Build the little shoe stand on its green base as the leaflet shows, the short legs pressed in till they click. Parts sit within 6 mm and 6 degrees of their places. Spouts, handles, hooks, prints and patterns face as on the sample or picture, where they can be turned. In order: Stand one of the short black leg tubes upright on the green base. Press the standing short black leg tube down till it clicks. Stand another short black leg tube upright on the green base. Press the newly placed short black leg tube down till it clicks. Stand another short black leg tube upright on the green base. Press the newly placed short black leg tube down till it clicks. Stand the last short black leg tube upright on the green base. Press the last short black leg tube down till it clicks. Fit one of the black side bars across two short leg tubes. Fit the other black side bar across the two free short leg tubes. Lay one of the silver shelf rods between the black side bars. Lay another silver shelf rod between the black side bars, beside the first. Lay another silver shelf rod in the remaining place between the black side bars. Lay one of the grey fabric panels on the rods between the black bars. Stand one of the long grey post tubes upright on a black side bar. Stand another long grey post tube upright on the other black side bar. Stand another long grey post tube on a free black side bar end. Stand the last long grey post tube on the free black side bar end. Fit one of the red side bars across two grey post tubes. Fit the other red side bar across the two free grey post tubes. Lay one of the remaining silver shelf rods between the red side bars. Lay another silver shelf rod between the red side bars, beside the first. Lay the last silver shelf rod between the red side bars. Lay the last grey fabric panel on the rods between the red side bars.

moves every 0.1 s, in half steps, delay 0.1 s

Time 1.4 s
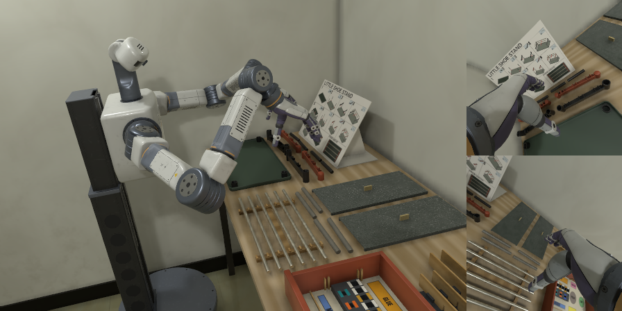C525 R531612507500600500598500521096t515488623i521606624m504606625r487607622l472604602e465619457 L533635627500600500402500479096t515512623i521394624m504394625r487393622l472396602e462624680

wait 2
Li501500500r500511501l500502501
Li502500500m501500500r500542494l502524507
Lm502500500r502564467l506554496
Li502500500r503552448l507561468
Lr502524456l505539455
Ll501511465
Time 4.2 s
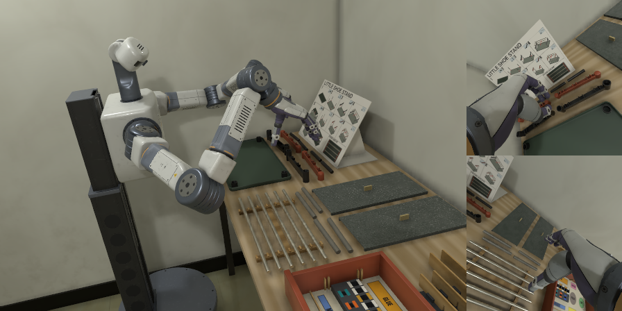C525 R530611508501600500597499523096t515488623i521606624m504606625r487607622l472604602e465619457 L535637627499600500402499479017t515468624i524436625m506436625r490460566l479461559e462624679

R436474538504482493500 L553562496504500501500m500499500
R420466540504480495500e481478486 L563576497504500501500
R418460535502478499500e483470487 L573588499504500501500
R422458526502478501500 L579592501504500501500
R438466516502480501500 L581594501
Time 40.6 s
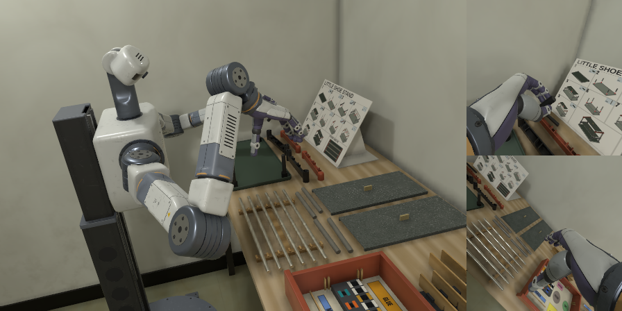C525 R513598470505600504587494549096t515488623i521606624m504606625r487607622l472604602e470612404 L527646681583554512494531405011t515466624i524440625m506440625r490458556l478458551e403651662

L422534549477482448500e411538476
L427544548475486449500e422564453
L438560543473492453500e442600424
L453566537475496462500e467612402
L471568523483498472500e490602402
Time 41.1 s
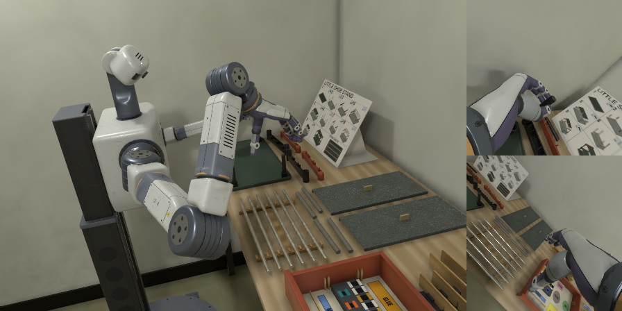C525 R513598470505600504587494549096t515488623i521606624m504606625r487607622l472604602e470612404 L511653691597521516513511402011t515466624i524440625m506440625r490458556l478458551e388662653

L485556510490498483500e505572422
L495534503e508540457
Le505514483
L500500500498500499500
hold
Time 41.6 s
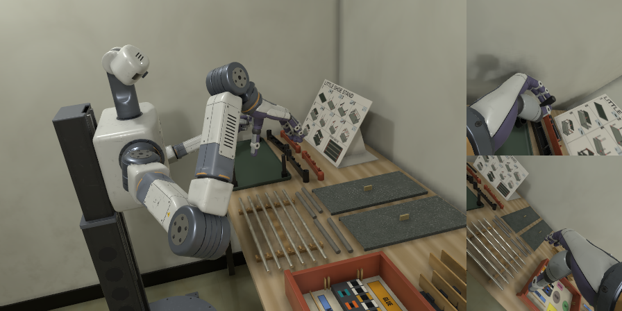C525 R514598470505600504587494549096t515488623i521606624m504606625r487607622l472604602e470612404 L507663694598509515515501401011t515466624i524440625m506440625r490458556l478458551e387678638

hold
L502508499501500502500
L503514497503500503500
L502518499
L501516498502500501500
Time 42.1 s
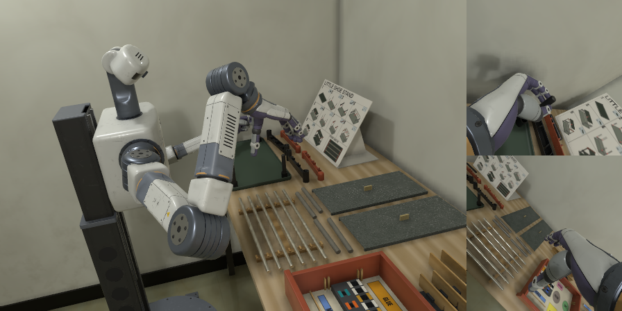C525 R513598470505600504587494549096t515488623i521606624m504606625r487607622l472604602e470612404 L507665694598510515515501401011t515466624i524440625m506440625r490458556l478458551e388678637

L500514500
L500512500
L500508500
L500504500
hold
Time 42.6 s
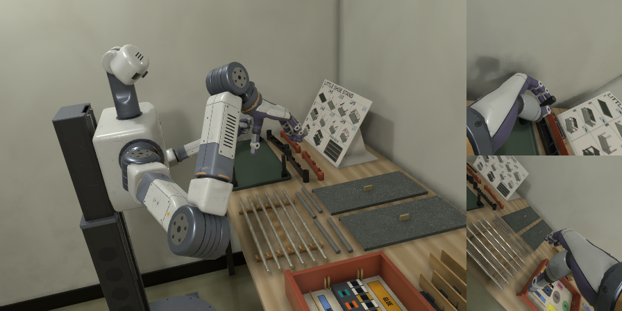C525 R513598470505600504587494549096t515488623i521606624m504606625r487607622l472604602e470612404 L507668694598510515515502401010t515466624i524440625m506441625r490458556l478458551e388680635

hold
hold
L500506500
L500514500
L500520500
L502516501
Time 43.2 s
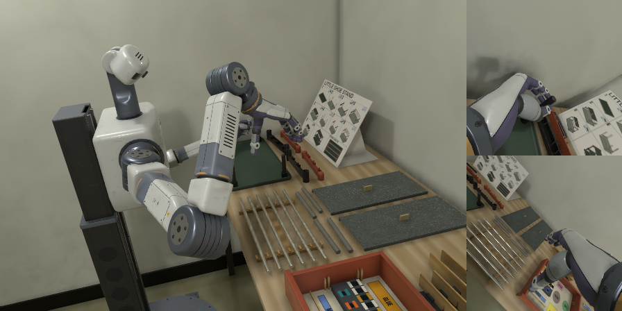C525 R513598470505600504587494549096t515488623i521606624m504606625r487607622l472604602e470612404 L507670694598510515515502401010t515466624i524440625m506441625r490458556l478458551e388680634

L500510500
L500504500
hold
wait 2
Lt501491498i499504499m500504499
L500498500t499500500i500501500m500501500
